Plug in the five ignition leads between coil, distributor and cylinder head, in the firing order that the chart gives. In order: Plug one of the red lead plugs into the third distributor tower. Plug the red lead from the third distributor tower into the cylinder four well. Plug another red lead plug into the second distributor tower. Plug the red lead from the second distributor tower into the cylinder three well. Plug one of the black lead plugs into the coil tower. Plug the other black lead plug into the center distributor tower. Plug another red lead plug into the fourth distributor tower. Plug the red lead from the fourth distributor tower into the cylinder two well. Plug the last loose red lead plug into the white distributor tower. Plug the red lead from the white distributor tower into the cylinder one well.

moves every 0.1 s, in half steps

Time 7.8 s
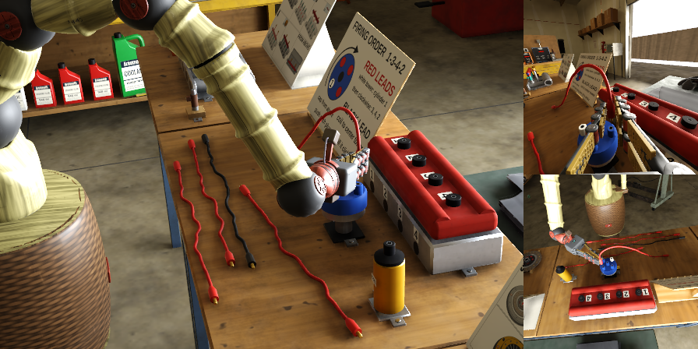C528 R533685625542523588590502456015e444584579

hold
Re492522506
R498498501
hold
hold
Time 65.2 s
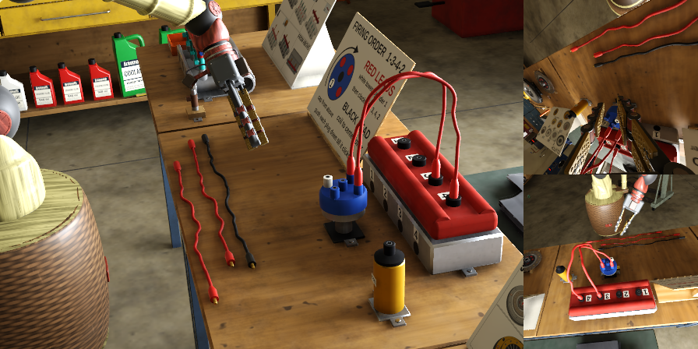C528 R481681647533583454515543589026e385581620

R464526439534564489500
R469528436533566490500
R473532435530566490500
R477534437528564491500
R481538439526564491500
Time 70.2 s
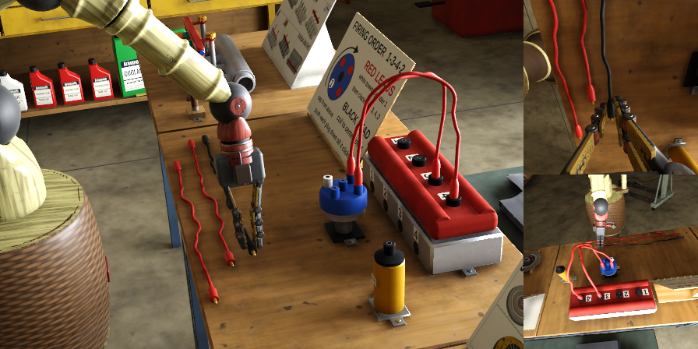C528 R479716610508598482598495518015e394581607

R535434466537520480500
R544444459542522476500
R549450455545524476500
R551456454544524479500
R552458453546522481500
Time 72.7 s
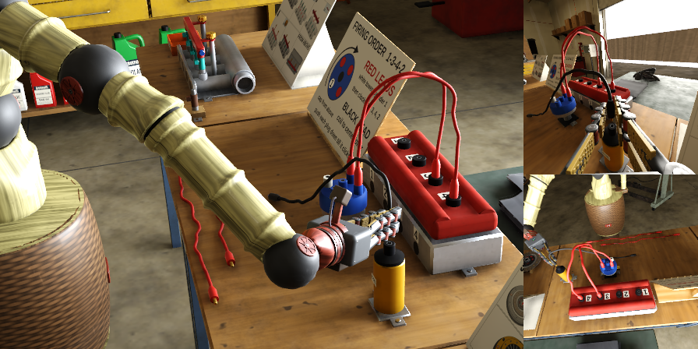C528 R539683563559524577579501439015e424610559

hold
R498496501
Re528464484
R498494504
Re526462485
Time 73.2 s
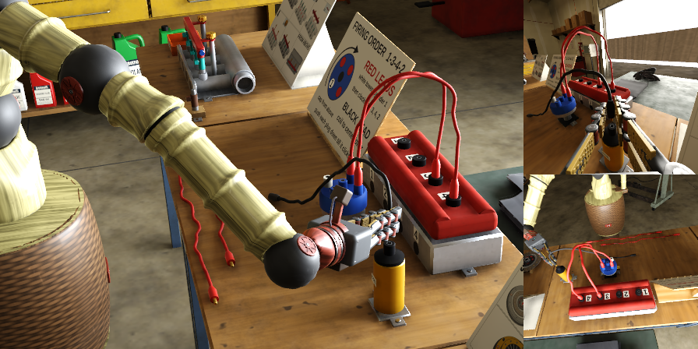C528 R539683563559524577579501439015e424610559

R495496504
hold
hold
hold
hold
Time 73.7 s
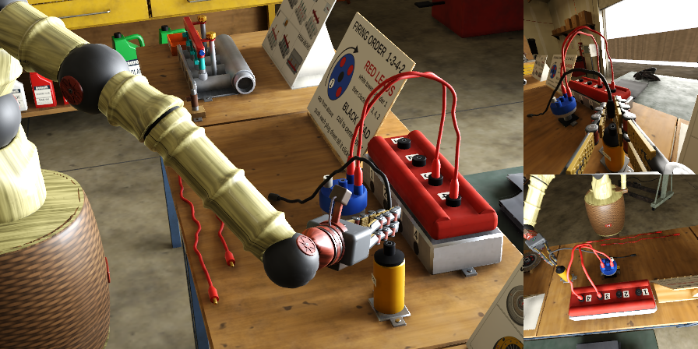C528 R539683563559524577579501439015e424609559

hold
R498502501
R499508498
R499512498
R497512500
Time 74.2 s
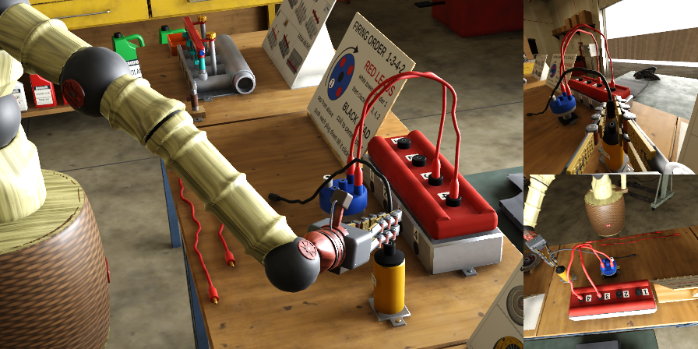C528 R539685563559524577579501439015e425611558

R497510502
R497508502
R497508502
R497508502
R497506502
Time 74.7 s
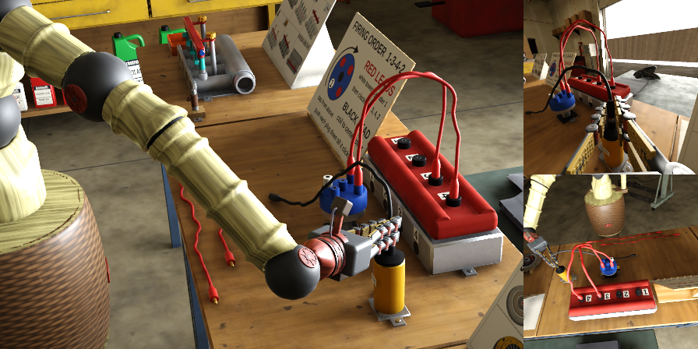C528 R539687563559524577579501439015e425613558

hold
hold
R498508504
R498516504
R497520502
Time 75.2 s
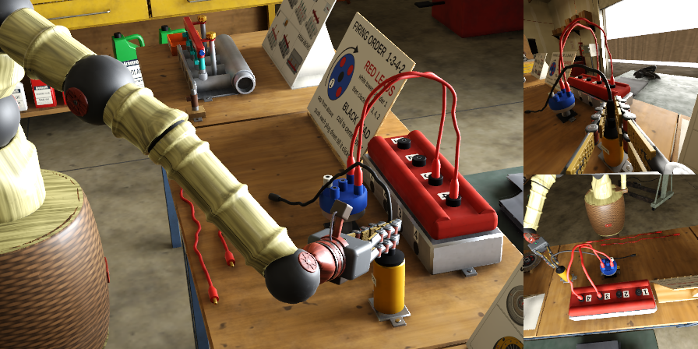C528 R539689562559523577579501439015e426614557

R497522502
R498524504
R498522504
hold
hold
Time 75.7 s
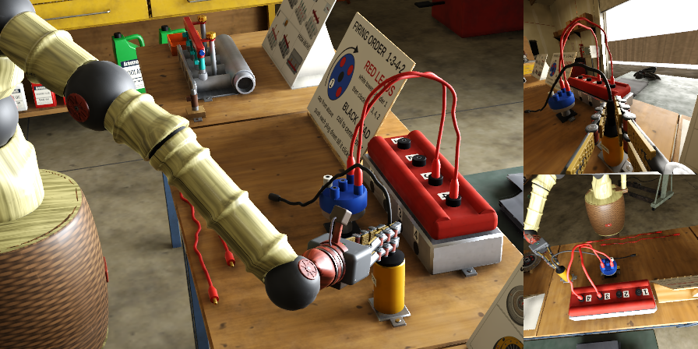C528 R539690562559522577579500439015e427616556

R498512504
R498504504
R498498504
R498492504
hold
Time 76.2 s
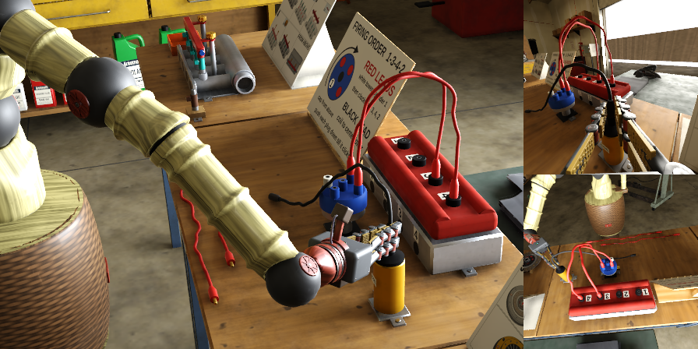C528 R539690562559524577579501439015e426615557

hold
R497494502
R497496502499500498511
hold
R497498502500500500500
hold
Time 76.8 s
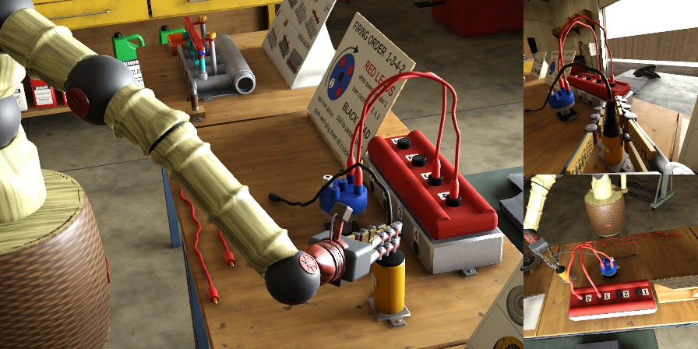C528 R539690563559524577579501439021e426614557

hold
hold
hold
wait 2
R482490483
R466482465
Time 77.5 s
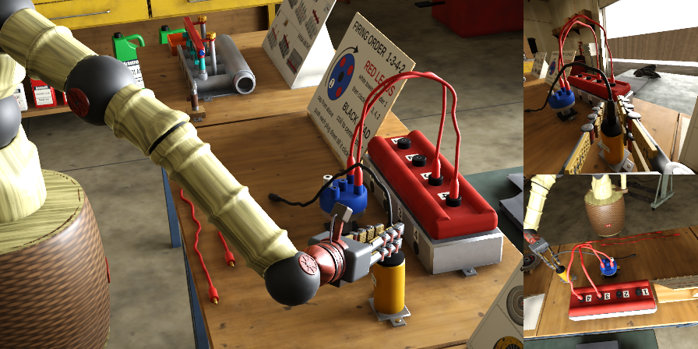C528 R539690562559524577579501439026e426614557

R445472461495498496500e472484486
R434468475486494491500e462478499
R429468516468484481500
R434468552452474473500
R444470572446466468500
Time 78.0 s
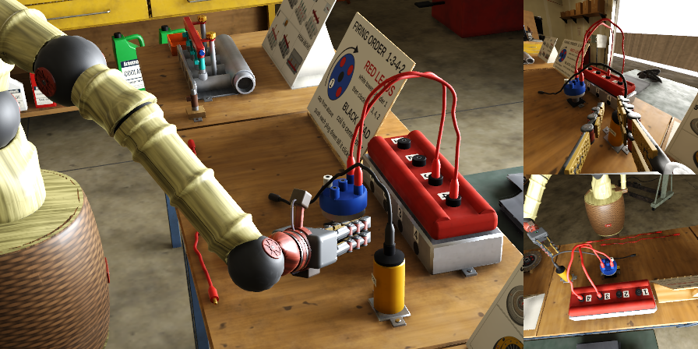C528 R523684560556532576583480448026e414604560

R453474571446462468500
R458480564448460467500
R461480565450458467500
R458480567453454468500
R459476569453450468500
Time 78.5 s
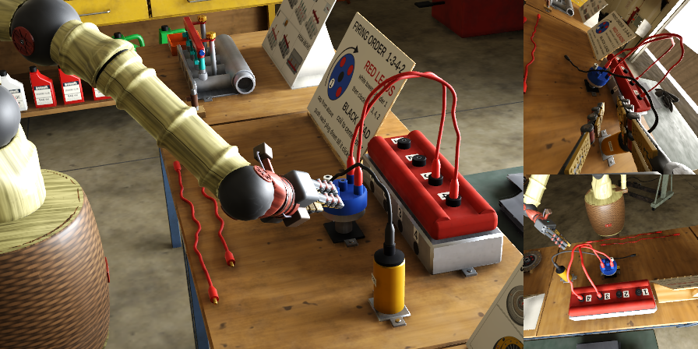C528 R513679577543552574581441495026e404593574

R459478569456448468500
R462478569457446470500
R462482569461446472500
R463482568462444473500
R463486568465442474500
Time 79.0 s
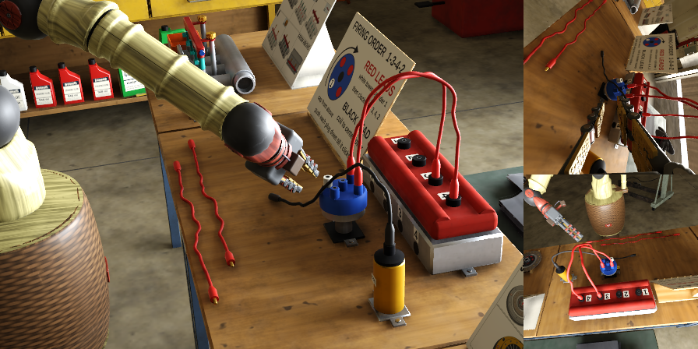C528 R503675594527569567552431551026e396586585

R466486568466440475500
R467492570469440476500
R471494572469438476500
R471500572472436476500
R474502572473436478500
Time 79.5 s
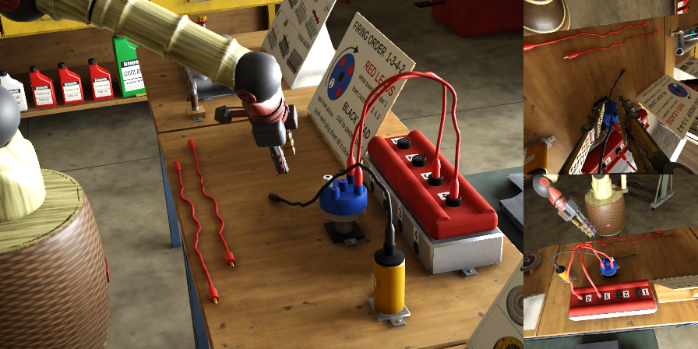C528 R496674611511583555499445583026e392581594

R476508571476436481500
R479512571476436481500
R480516570478434481500
R482520569478434481500
R486522568480434483500
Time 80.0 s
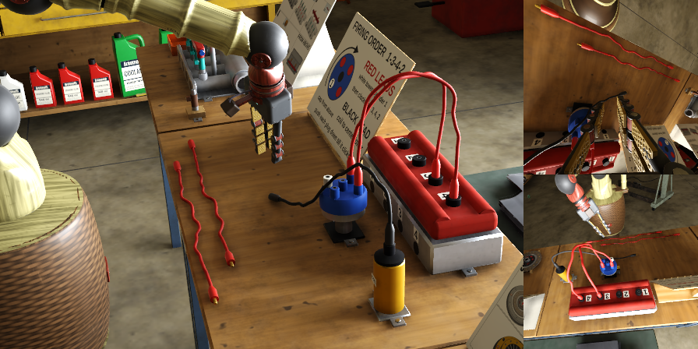C528 R491678630498592538443468576026e392581601

R488524567481434484500
R491528564482432483500
R491532564482432483500
R491532562484432485500
R491534562485432486500
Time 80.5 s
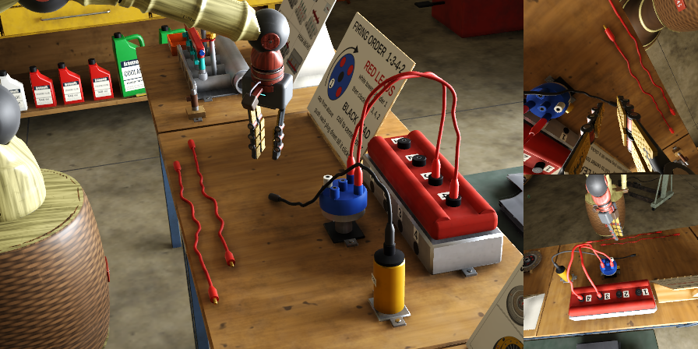C528 R488686647494598519406488533026e397583610

R495538559488432487500
R496540558488432487500
R497544555486432488500
R499548556487432490500
R501556554490440490500
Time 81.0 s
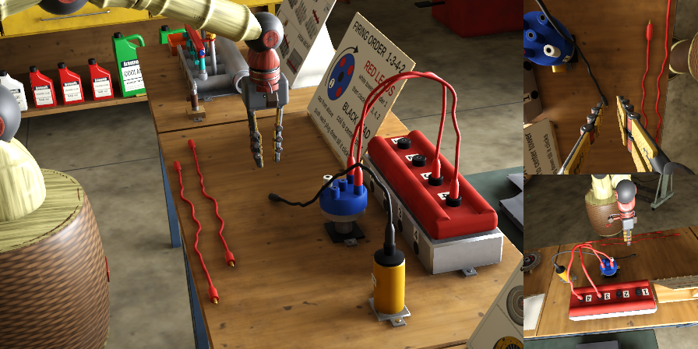C528 R488698662497600503404498473026e402588620

R506558551492452493500
R506552541496472495500
R507540530500486497500
R502522513
R500504503502500499500
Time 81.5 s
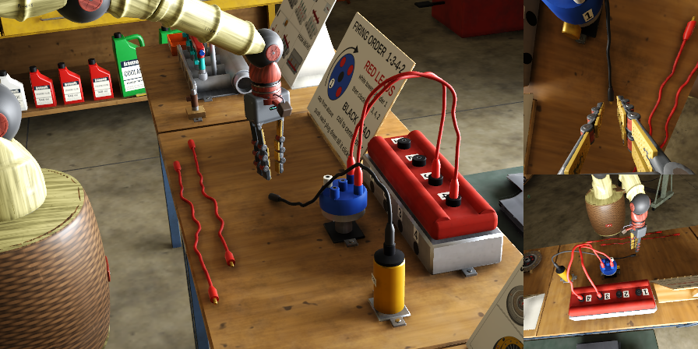C528 R490711673500600498413499450026e408594627

hold
hold
hold
hold
R501498494
R500498493
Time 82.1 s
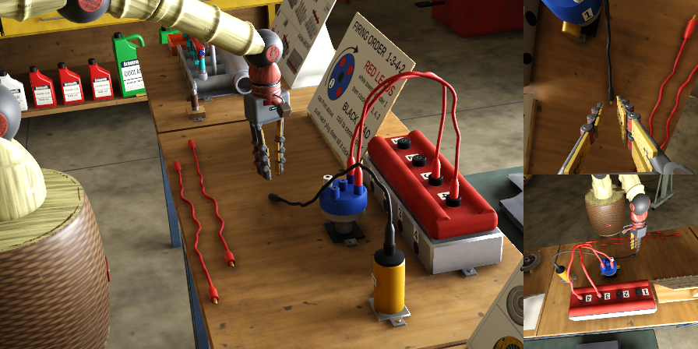C528 R490710673501600499413500451026e408594627

hold
hold
hold
R501512492
R504528485
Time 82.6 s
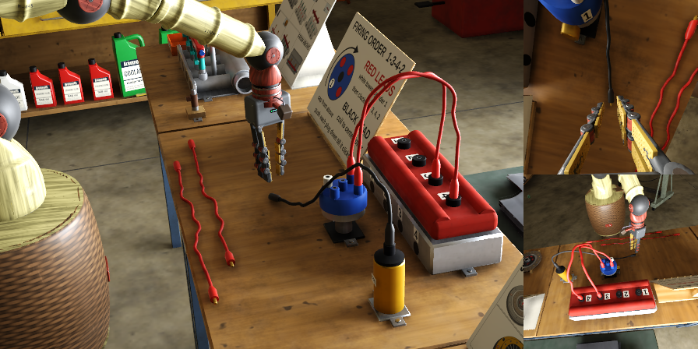C528 R490712671500600498413500451026e408594627

R506542481
R506542485
R503540488
R501532492
R500524493
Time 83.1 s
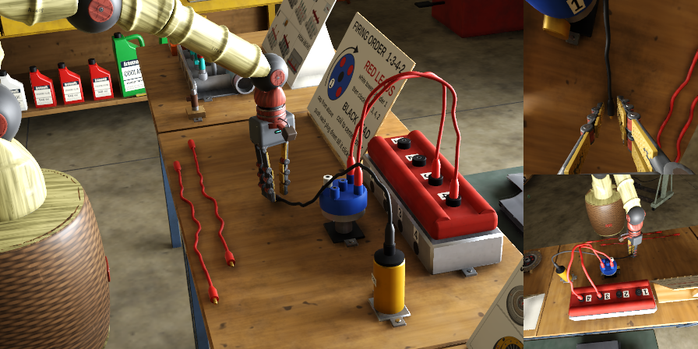C528 R492723669500600499413499451026e412599627

R498516494
R498508497
hold
hold
R498496497500502500473
hold
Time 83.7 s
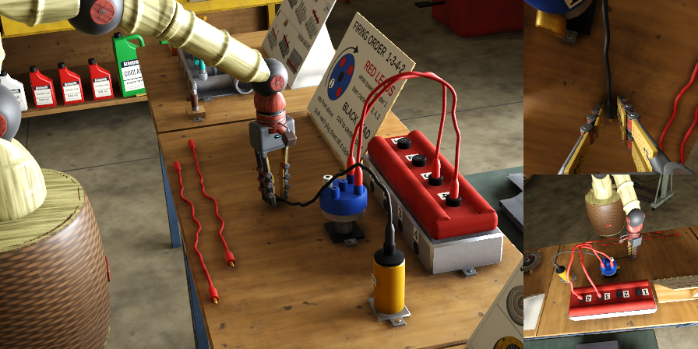C528 R492725668501600499413500451026e412600628

hold
R499496498
hold
hold
hold
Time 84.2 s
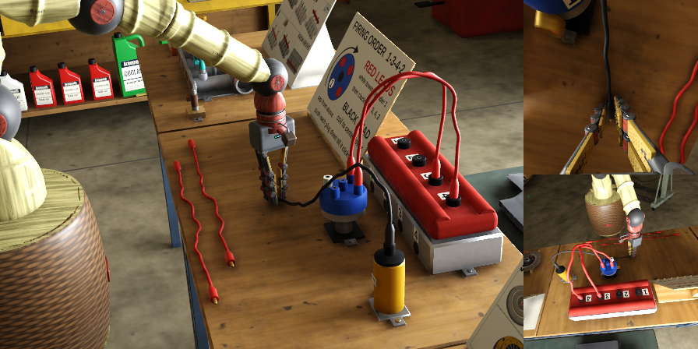C528 R492725668500600498413500451016e413600628

hold
hold
hold
R500476497
R499456496498498497500
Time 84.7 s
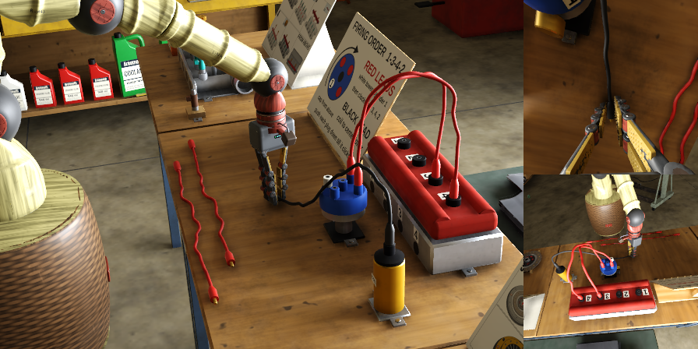C528 R492724668500600498413500451015e412600627

R502436493492494486500
R503432488485490476500
R505432484476484468500
R507436480468482461500
R510442477464482459500
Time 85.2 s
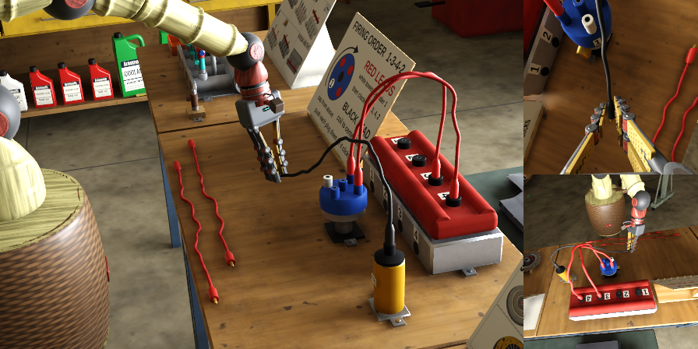C528 R493708665523596485419510442015e400591626

R515442474463482460500
R518446471463482460500
R520448470461482462500
R519450468460484463500
R520450467460486463500
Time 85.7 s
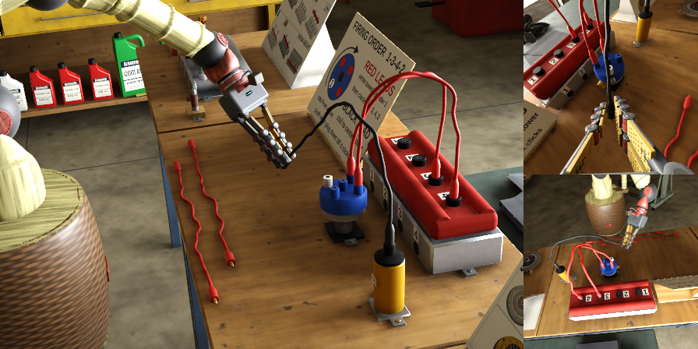C528 R498695658556574463434513426015e392587627

R524454465458488461500
R527460462457488463500
R533466460455490464500
R541472459456492465500
R555478451467494472500
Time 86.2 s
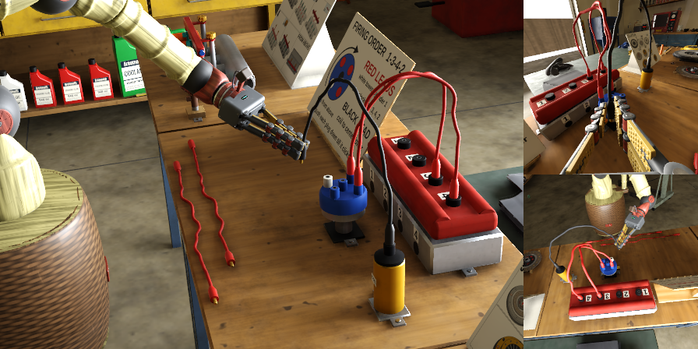C528 R506686649578536449444503417015e395591632

R565486443478496481500
R565494443490498490500
R558502451
R545504463
R534504475
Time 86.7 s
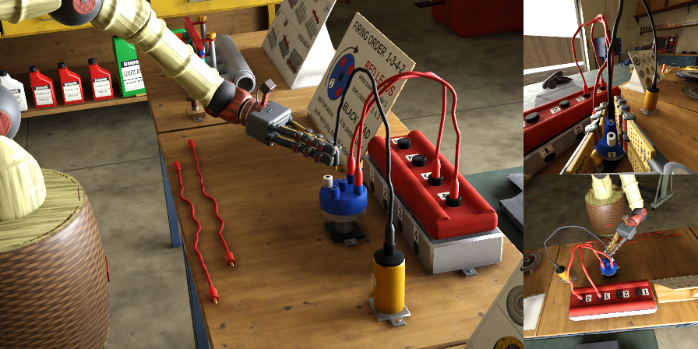C528 R521685638581524447445500416015e403596631

R516502485
hold
hold
hold
hold
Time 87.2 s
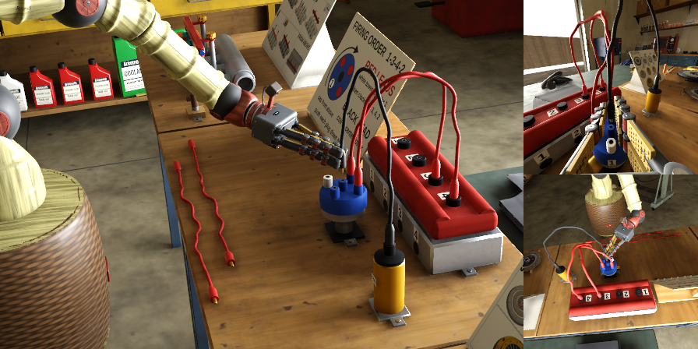C528 R524686636581524447446500416015e405597630

R500498497
hold
hold
R500506497
R500514497
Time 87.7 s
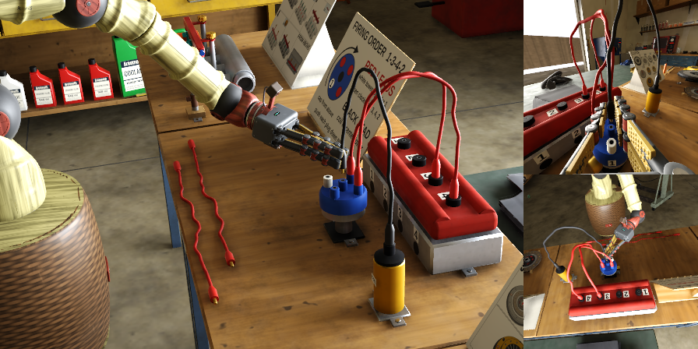C528 R524686636581524447445500416015e405597630

R502516499
R499512498
R498510497
R498508497500498500500
R499508498
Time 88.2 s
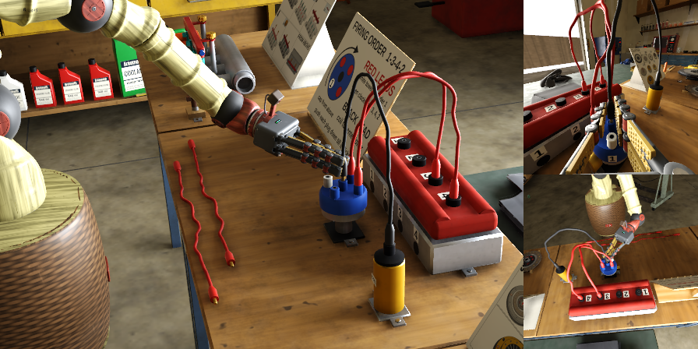C528 R524691636582524447446500416015e407600631

R498508497
R498506497
Re532480523
hold
hold
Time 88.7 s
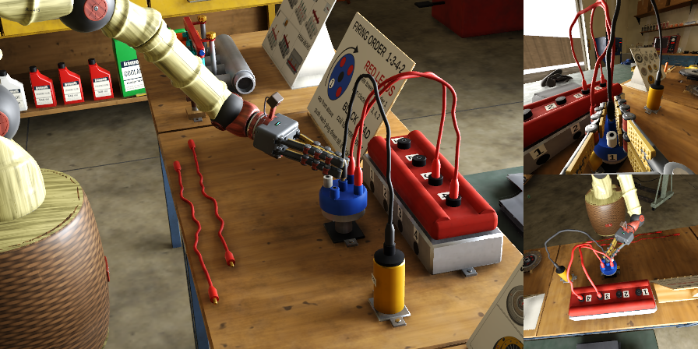C528 R524692636582523447446500416015e408600632

R498510497
R498518497
R498520497
R498524497
R498526497
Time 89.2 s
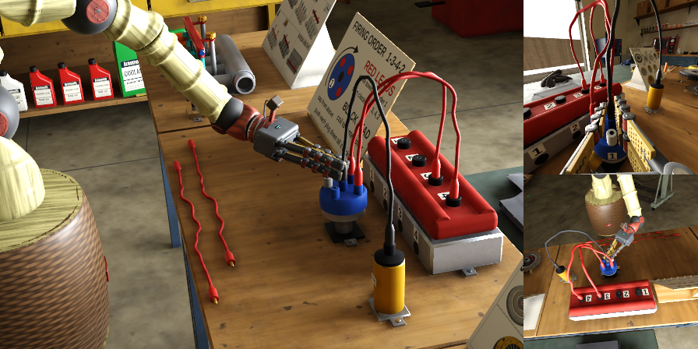C528 R524694636582522447446500416015e409602633

R498526497
hold
Re539474525
R498514497
R498504497
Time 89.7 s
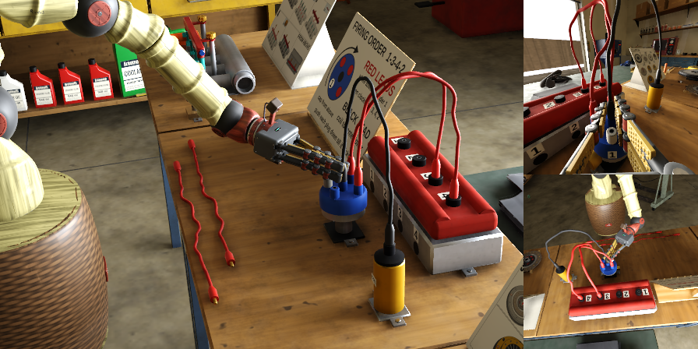C528 R524694636582521447446500416015e410603634

R498498497
R498494497
R498492497
Re535466524
hold
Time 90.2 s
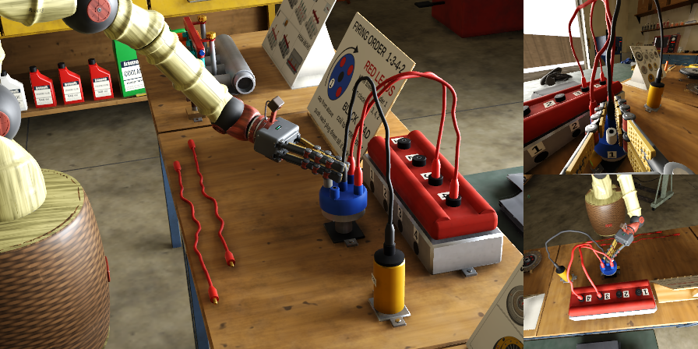C528 R524694636582524448446499416015e409601633

Re539470525
hold
hold
R499496498
R499498498500502500510
R499498498500500500508
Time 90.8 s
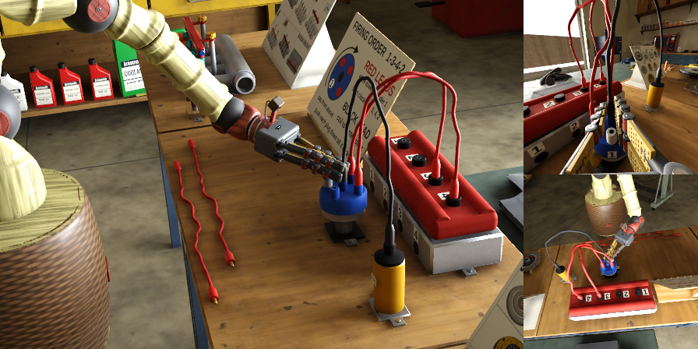C528 R524694636581524447445499416015e409601633

R499498498500500500500
hold
hold
hold
hold
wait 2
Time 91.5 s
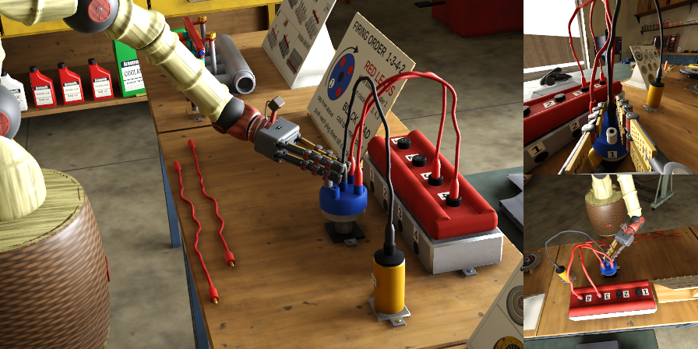C528 R525694636581524447446499416023e409601633

R477490510500500500503
R455484524502500499500
R436476538512502496500
R427472540524508492500
R432470536542514486500
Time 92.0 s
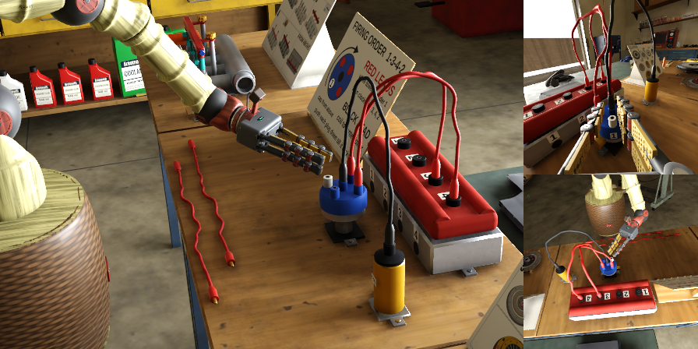C528 R513690643581526448445508417026e401596634

R443472528557518482500
R453474521566524481500
R455474517567528482500
R456474518564530482500
R457472520564532482500
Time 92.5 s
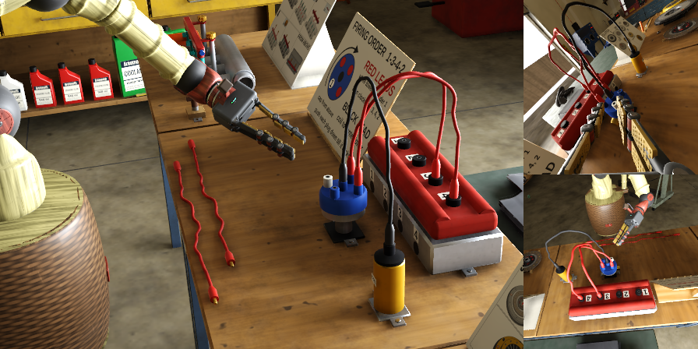C528 R500684650577541450436555446026e391587629

R455476517561536481500
R454476512560538483500
R450480507560542483500
R450484500560544483500
R448492491556546485500
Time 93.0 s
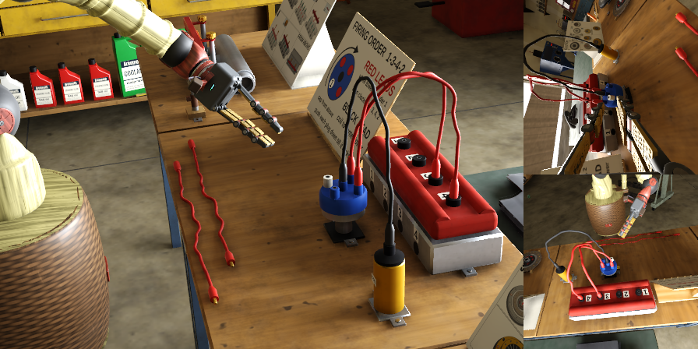C528 R488680653568555452439579505026e383581624

R448496484553548487500
R450502477550552487500
R454506472550556487500
R460512467549558488500
R464514465546558488500
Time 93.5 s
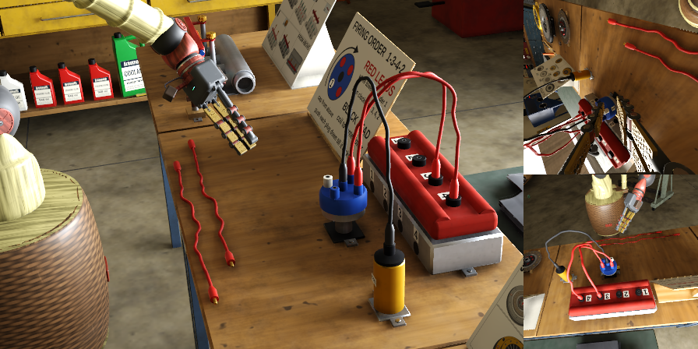C528 R477681648554570453464570562026e377577617

R464516462542558489500
R467516462540560490500
R470518460538562491500
R471520459537562492500
R474522459536562491500
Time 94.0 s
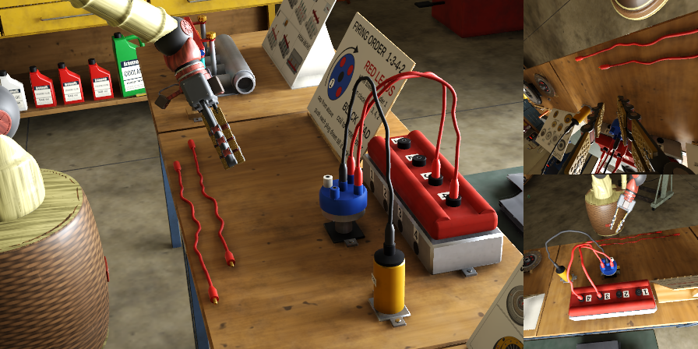C528 R469687638537582456511543590026e375576612

R475522461533564490500
R477526460531566492500
R483526460530564493500
R486530458528566494500
R489532458525568494500
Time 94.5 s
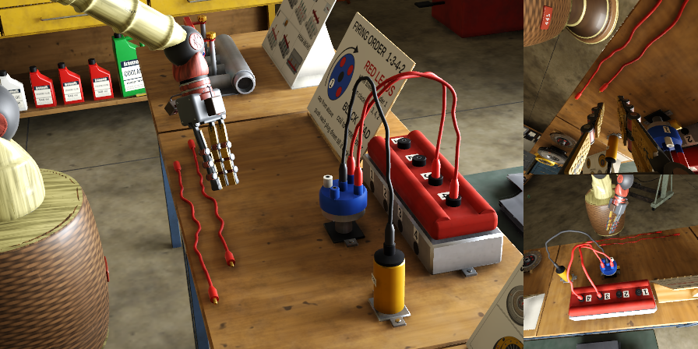C528 R464694629520591464563516576026e375575609

R491534459524568495500
R495536461522568493500
R501542459520564493500
R507546457515558494500
R510544460509540496500
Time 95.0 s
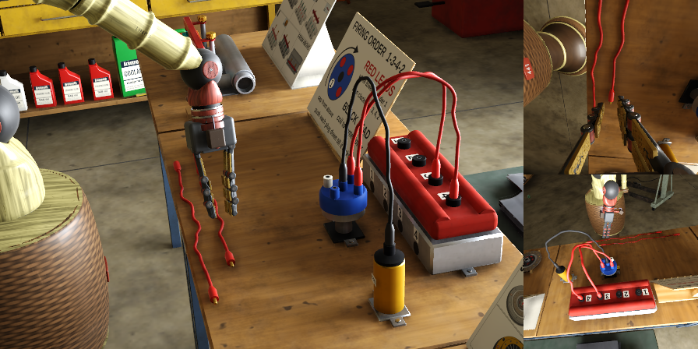C528 R464705618506597475595502530026e381576608

R510538470506520498500
R507522482502506499500
hold
Re553438517
R496496498
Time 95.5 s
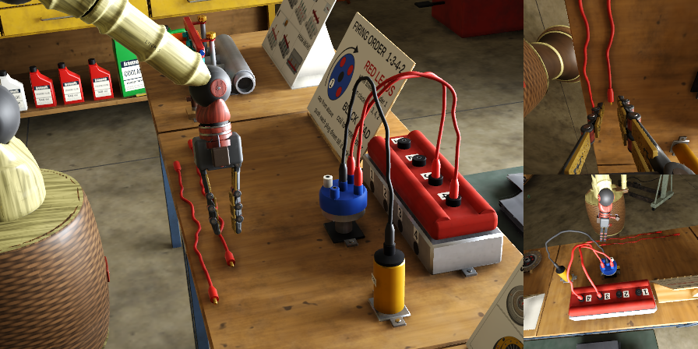C528 R466711614504597476598501521026e385578608

R498500497
R499514498
R497532500
R496546501
R497548500
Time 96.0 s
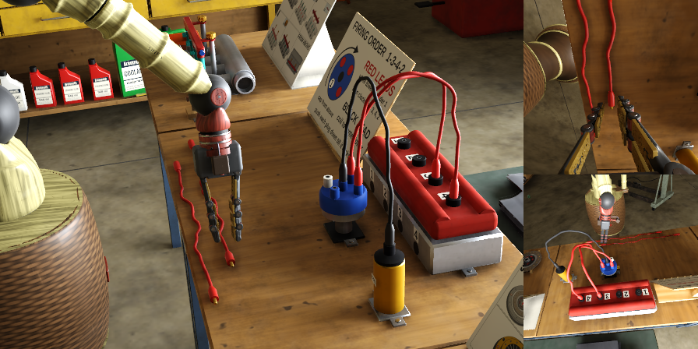C528 R466717615504597476598501521026e389580609

R498542497
R498536494
R497526492
R498518494
R499508496
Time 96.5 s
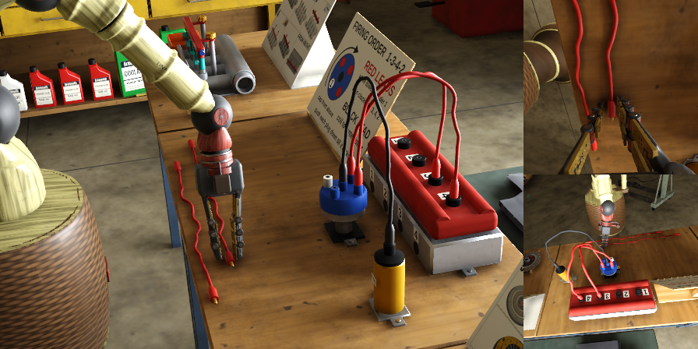C528 R466726614504597476598501521026e394583610

hold
hold
R498500497500500500474
hold
hold
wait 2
